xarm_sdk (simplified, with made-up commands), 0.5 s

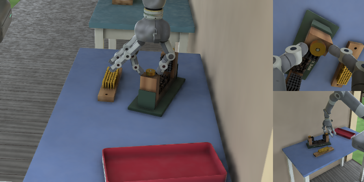R 619 -18 150, 0 0 -100, -100 5 0, 41, tips 0 -33 176, 30 125 157, 0 31 178, -30 125 157. Camera 414 -1291 729, 11 88 -46, 99 -11 4
arm.set_servo_cartesian([619.1, -17.8, 149.8, -179.9, 0.1, -92.7])
arm.set_gripper_position(227)
arm.move_thumb(0.0, -33.4, 176.2)
arm.move_index(30.3, 124.8, 156.9)
arm.move_middle(0.0, 30.6, 177.9)
arm.move_ring(-30.3, 124.8, 156.9)

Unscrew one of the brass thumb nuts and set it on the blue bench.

arm.set_servo_cartesian([619.1, -18.0, 149.6, -179.9, 0.1, -92.4])
arm.set_gripper_position(149)
arm.move_thumb(0.0, -26.4, 176.2)
arm.move_index(30.3, 124.7, 157.1)
arm.move_middle(0.0, 24.5, 177.9)
arm.move_ring(-30.3, 124.7, 157.1)
